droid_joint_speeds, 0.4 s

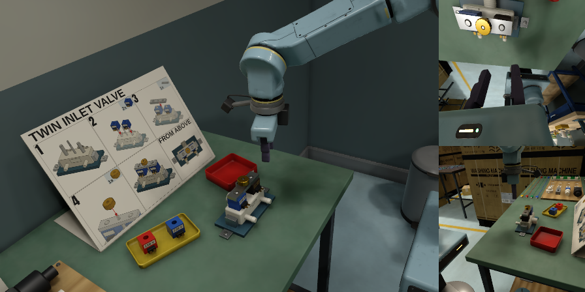R joints -30 20 -4 96 -20 76 164, 489 215 169, 0 0 -100, 33 -94 0, 38. Torso joints 446. Base. Camera 160 803 603, 53 -66 -53, -82 -57 -11

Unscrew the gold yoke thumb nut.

[-0.27, 0.09, -0.32, -0.10, 0.12, 0.04, 0.35, 0.47, -0.001, 0.000, 0.000, 0.000]
